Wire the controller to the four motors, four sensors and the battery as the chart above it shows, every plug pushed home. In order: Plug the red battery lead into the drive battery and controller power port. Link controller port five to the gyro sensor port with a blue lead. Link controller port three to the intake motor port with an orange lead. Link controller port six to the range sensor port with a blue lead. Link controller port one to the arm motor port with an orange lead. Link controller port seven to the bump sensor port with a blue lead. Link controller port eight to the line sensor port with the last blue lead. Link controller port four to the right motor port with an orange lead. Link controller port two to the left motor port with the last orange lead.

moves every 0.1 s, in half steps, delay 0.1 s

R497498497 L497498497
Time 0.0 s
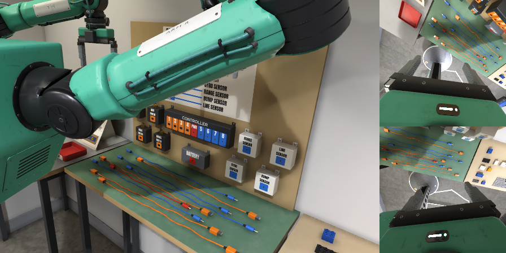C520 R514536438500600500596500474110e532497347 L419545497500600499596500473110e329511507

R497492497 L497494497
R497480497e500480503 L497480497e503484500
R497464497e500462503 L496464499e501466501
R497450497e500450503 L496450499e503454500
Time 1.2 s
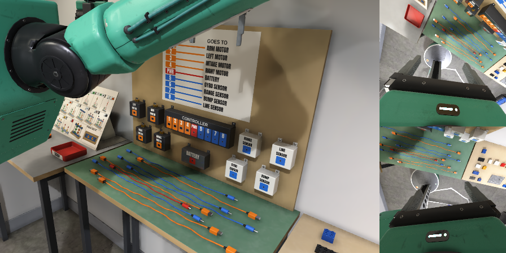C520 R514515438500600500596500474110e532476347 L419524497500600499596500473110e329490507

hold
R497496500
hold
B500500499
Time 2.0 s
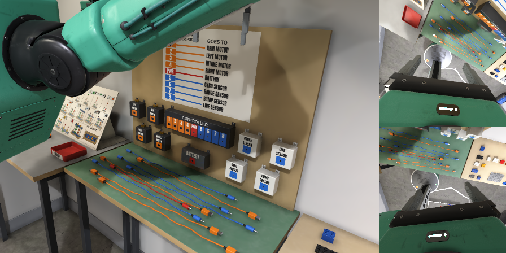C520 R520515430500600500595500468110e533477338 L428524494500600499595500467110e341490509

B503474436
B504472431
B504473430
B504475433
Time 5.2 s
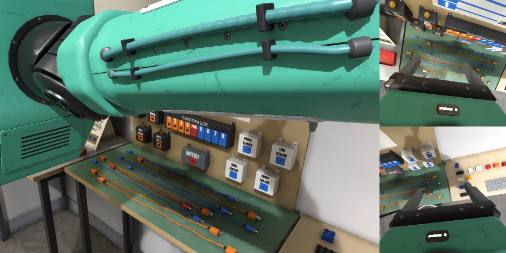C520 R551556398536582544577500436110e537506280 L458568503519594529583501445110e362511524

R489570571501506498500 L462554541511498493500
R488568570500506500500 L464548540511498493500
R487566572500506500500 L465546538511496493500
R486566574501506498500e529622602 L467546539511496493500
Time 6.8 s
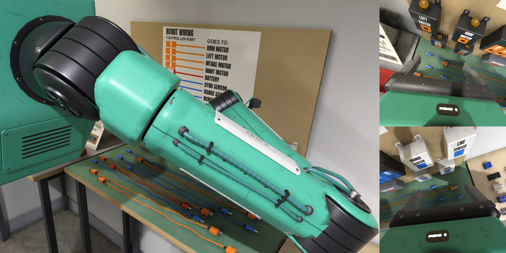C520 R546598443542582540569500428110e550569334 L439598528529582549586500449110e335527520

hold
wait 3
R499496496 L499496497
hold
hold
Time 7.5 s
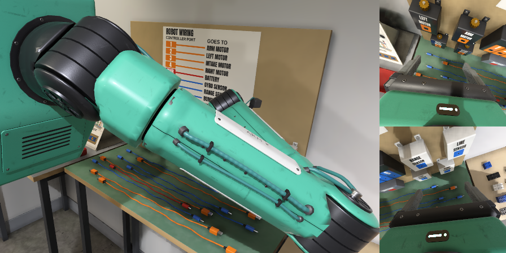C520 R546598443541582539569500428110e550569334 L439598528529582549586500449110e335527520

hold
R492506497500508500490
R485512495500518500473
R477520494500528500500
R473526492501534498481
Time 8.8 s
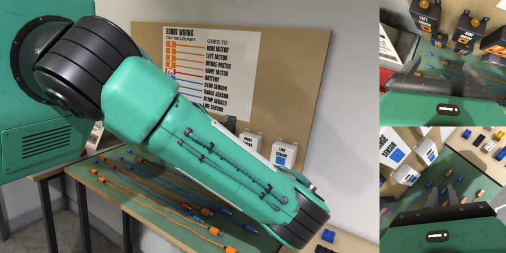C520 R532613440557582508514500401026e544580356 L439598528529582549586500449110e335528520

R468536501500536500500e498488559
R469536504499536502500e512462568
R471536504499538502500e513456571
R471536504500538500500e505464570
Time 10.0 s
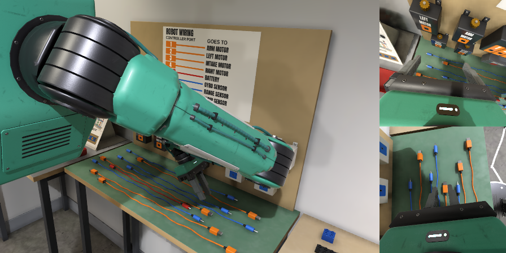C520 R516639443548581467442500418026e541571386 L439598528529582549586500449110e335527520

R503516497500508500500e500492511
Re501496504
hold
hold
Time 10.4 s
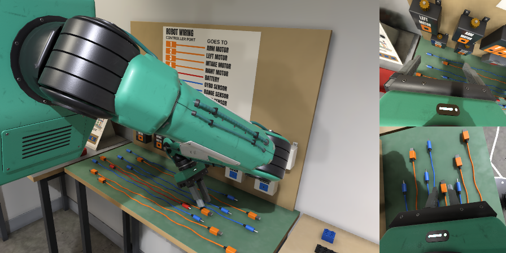C520 R516643442546581464438500421026e541570388 L439598528529582549586500449110e335527520

R499512496501498503500e502492505
R500524494e504486508
R502528494501498503500e499494508
R499526496
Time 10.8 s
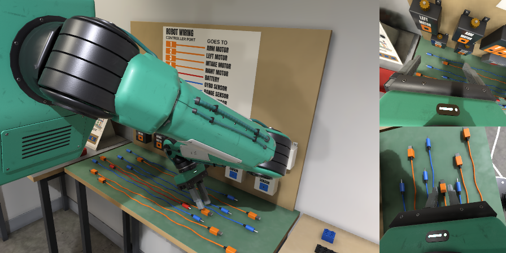C520 R516646442545582465439500421026e541568389 L439598528529582549586500449110e335527520

R499520497
R501514498
hold
hold
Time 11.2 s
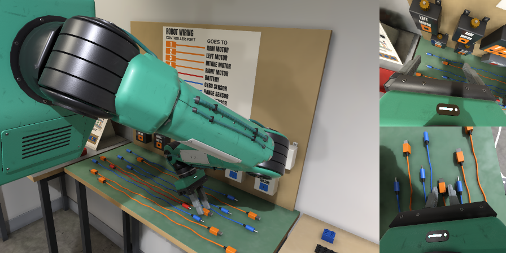C520 R516650442545582465439500421026e540569389 L439598528529582549586500449110e335527520

R499502497500500500474
hold
hold
hold
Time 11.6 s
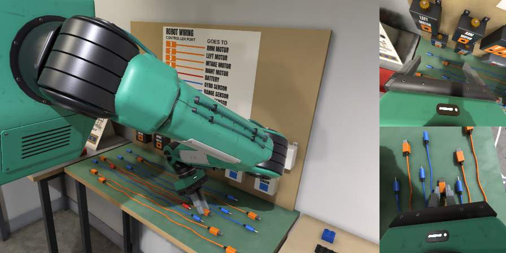C520 R516650442545582465439500421015e540569389 L439598528529582549586500449110e335527520

L501498496
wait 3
R506486494
R514470486e521470495
R534468472e535454485
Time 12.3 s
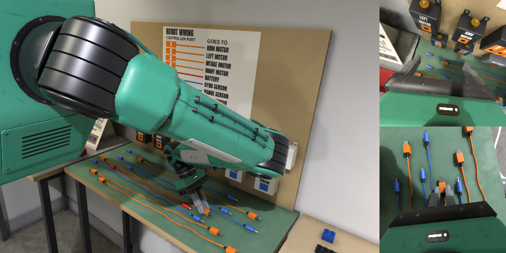C520 R517647441545582465439500420015e542567388 L439598528529582549586500449110e335527520

R548482460e536460471
R551502459
R542516466501500498500
R525524479
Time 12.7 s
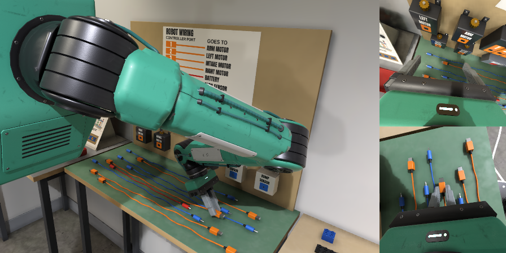C520 R527647433545582465439500421015e548562382 L439598527529582549586500449110e335527520

R512522490500500500515
R504514495500500500511
hold
hold
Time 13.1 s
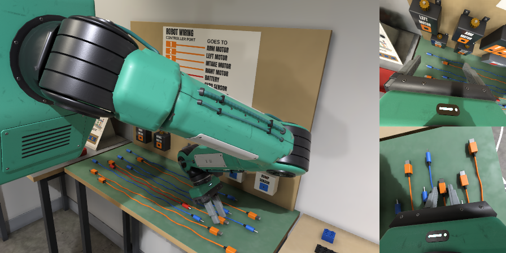C520 R528650432546582465439500420026e548563381 L439598528529582549586500449110e335527520

hold
hold
R501498498 L496506492501492498489
R501494498 L490512488501482498470
R501488498 L485522482500472500500
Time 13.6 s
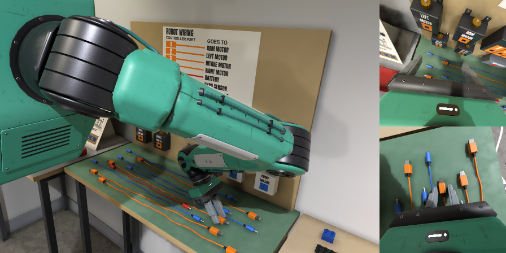C520 R528650432546582465439500420026e548562380 L438599527526582551589499455082e336529520

R499484497 L481526476500466500479
R498482495 L480530474502462501500e539522510
R498482495 L478530473502460501481e543522509
R497484497 L480530474500462500500
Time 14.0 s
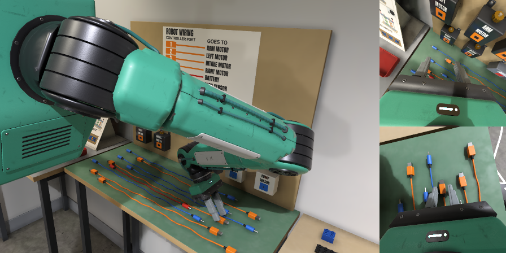C520 R528646432546582466439500420026e549561380 L434606522512582556598500480042e343533521

R494484498 L482530474500462500481
R489484500 L482532474500462500500
R487484502 L483534477500462500500
R483484505 L485536477500460500500
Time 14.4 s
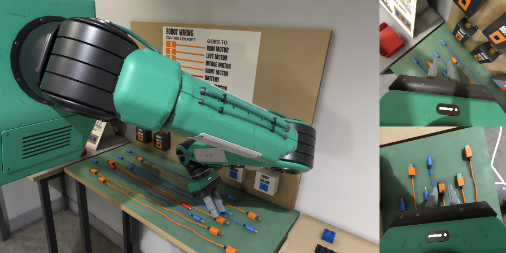C520 R526643432546582466439500420026e550560380 L430613517496582557600500507023e350540521

R481484506 L485536477500460500500
R476486506 L487536478500462500500
R469486508500500500497 L488536481500462500500
R467486509e489492530 L490538481500462500500e536530496
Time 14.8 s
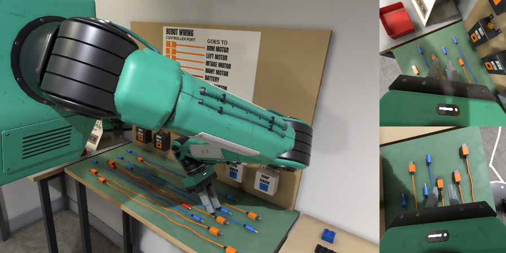C520 R522641434546582466439500420025e548560383 L427621513480582554594500535023e357548520

R466486511e490478541 L492540482500462500500e541516498
R468488512500502500500e488472545 L493538483500462500500e537516498
R465492515e486476546 L491536484500462500500e533514497
R458498521e477492547 L491542484501464498500e533512497
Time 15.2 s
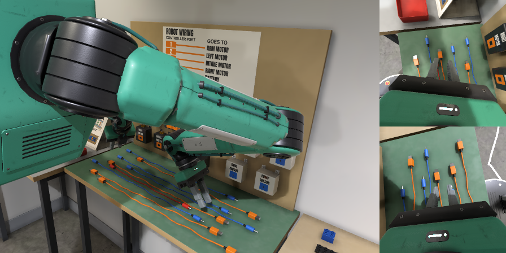C520 R515638437545582465439501421023e546556392 L425629510465582546580501560023e364552520

R449502528e467494556 L492546487501468498500e527518495
R443512539e457494567 L491550490500472500500
R443520545500502500500 L493546495500478500500
R452520538 L494536498500484500500
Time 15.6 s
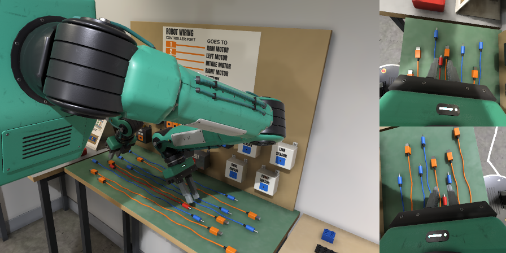C520 R504641445545582465438500421023e538555405 L424640508456582538566500575023e368556518

R468514525 L496522499500490500500
R483506511 L499510497
R495502502
hold
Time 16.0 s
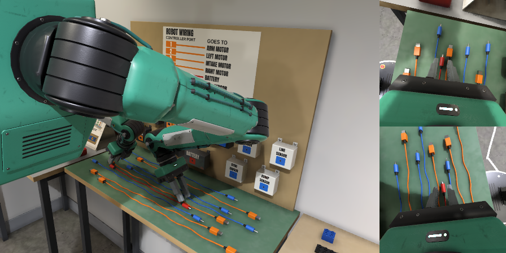C520 R499643449545582465438500421023e534558408 L423643509454582536562500578023e369558517

hold
R503510497 L496510501501502498500
R506520494 L493522502
R505526493 L494528500
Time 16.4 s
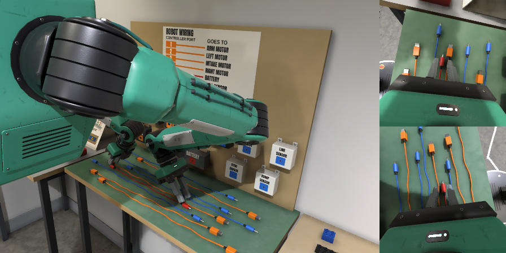C520 R500645449545582465438500421023e534559408 L422645509455582536563500578023e368559517

R503526497 L499526497
R501522498 L501520498
R501514498 L501512498
hold
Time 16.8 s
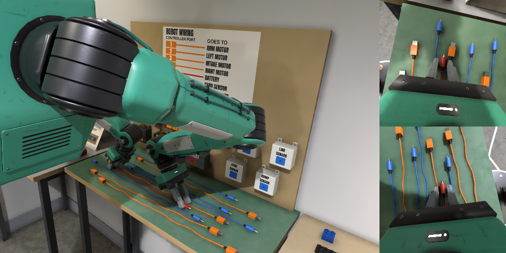C520 R500649449545582465438501421023e532561408 L422649509455582536563500578023e369561516

R499506497499498502477 L501508498499500497477
hold
R499506496499500502500
hold
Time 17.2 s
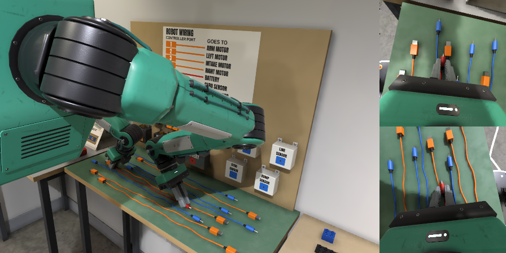C520 R500649449546582465439501421012e532561408 L422649509455582536563500578012e369561516

hold
hold
R495484492 L496484494
R490462488499498502500 L496462488500502500500
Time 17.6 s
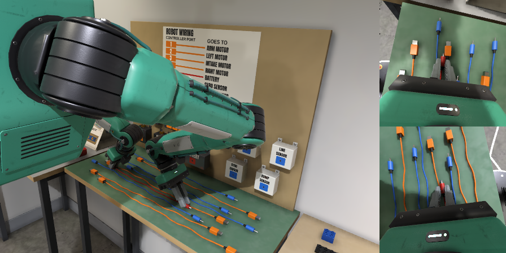C520 R500648448545582465439500421012e533560408 L422648508456582536563500578011e368561516

R490446492499490502500 L498446489500512500500
R491444497500478500500 L502442490500522500500
R494448500498470499500 L503448492500530500500
R497454503498466499500 L506454496501534503500
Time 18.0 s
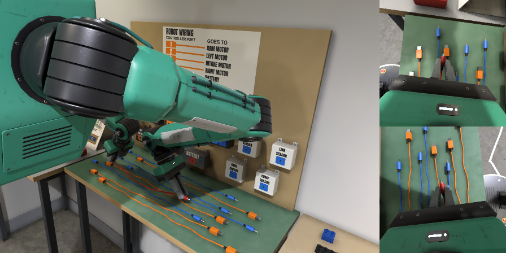C520 R498638448549582472450500413012e536553409 L422638507462582542573499568011e365555519

R497456508500464500500 L510456497501536503500
R495456509500464500500 L511452498499536502500
R493456512500464500500 L516446497500536500500
R491460518497464501500 L520444497500534500500
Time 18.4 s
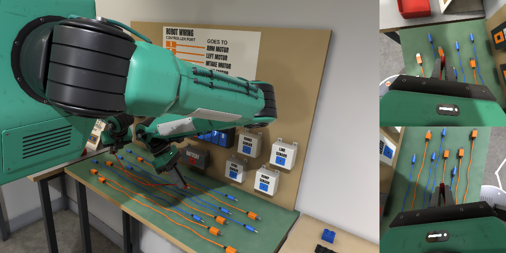C520 R497629451555582485475500403012e537545410 L425628507474582551589500546011e364547521

R492466523498464499500 L525446496500536500500
R491472524500464500500 L527450497499536502500
R492474529500464500500 L530450498500536500500
R489476530500464500500 L534448500500536500500
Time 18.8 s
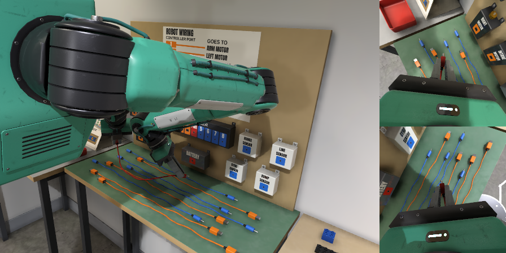C520 R496623456557582499501499400012e537538413 L430617507488582555598500522011e363540523

R488476534502464501500 L537444498500536500500
R487478536502464501500 L539442497502536501500
R487480536500464500500 L539444497502536501500
R490482535500464500500 L539448497500536500500
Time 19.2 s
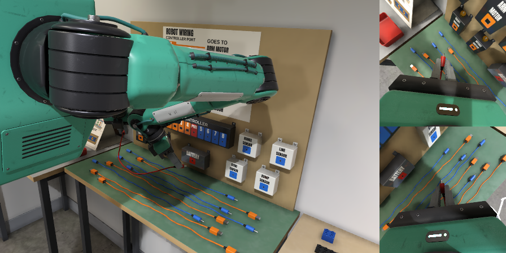C520 R493618464555582515527499404012e536532415 L438606507503582557600500495011e363532524

R490488535500464500500 L536452496500536500500
R490494535500464500500 L534456495500536500500
R491504537500462500500 L534460495500536500500
R493516542501462503500 L534466493500536500500
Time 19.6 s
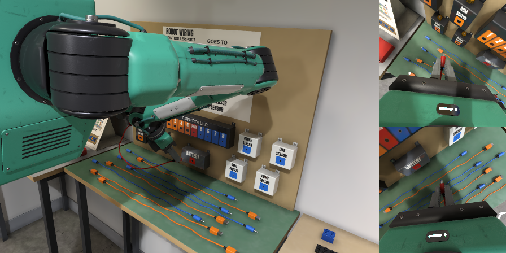C520 R491617472550582528552498414012e536528416 L446597506518582554595500469011e361525524

R498534546501464503500 L531478490500536500500
R505552546500464500500 L527492489500536500500
R507558545500464500500 L524500494500536500500
R512554545502466501500 L522506497500534500500
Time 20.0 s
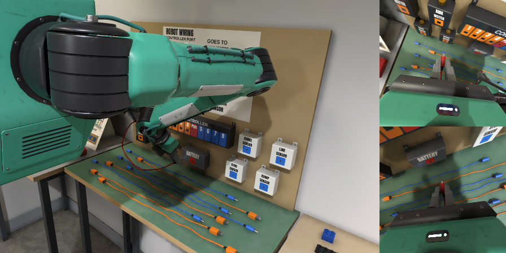C520 R492627482540582540572498431012e535530417 L452595505531582548584500445011e359522524

R521544548502478501500 L523510508500522500500e500492500
R531536549e498514499 L525514520e513498500
R532522541 L522512521
R525512530 L517510517
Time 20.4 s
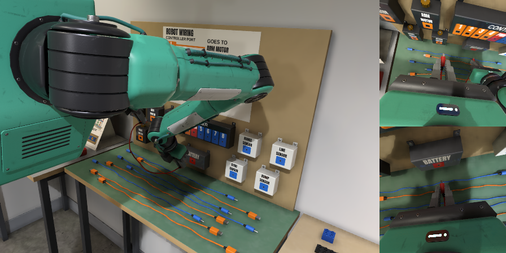C520 R497635493536582544579499439012e534534418 L457598508535582544578500438011e359521524

R512504515 L507504509
hold
hold
hold
